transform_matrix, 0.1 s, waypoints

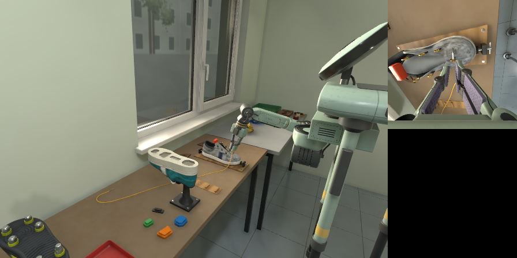R 636 -184 883, 22 6 -97, -96 20 -21, 13. Base. Camera 157 1003 1439, 51 -79 -33, -83 -55 3
matrix: -0.184 -0.958 0.221 0.636 -0.978 0.201 0.058 -0.184 -0.100 -0.206 -0.973 0.883; gripper: 0.013
base: 0.000 0.000 0.000

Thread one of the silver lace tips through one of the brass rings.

matrix: -0.043 -0.976 0.215 0.636 -0.989 0.071 0.128 -0.186 -0.140 -0.207 -0.968 0.885
base: 0.000 -0.001 0.000
